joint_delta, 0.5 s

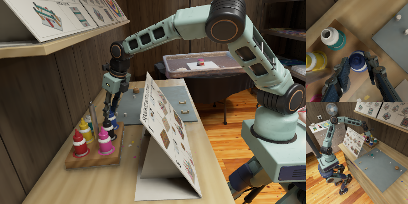R joints -29 41 -58 88 38 48 -5, 650 -129 972, 34 -20 -92, -50 -87 0, 32. Torso joints 277. Base. Camera 432 651 1342, 4 -92 -40, -100 -1 -7

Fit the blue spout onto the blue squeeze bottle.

R506500500488491523505510 T499 B500500500
